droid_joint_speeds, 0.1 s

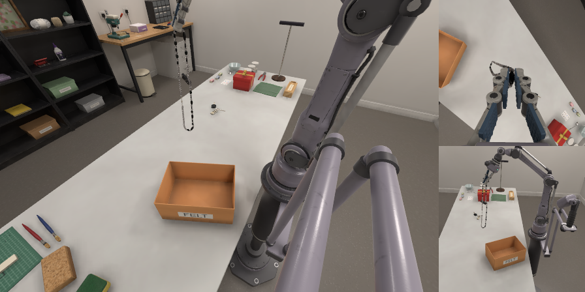R joints 17 -1 58 16 66 108, 433 -68 545, 46 12 -88, 72 -63 29, 8. Camera 39 408 640, 34 -63 -70, -88 -48 0

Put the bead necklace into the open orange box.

[-0.41, -0.61, -0.09, -0.13, -0.11, 0.00, 0.93]
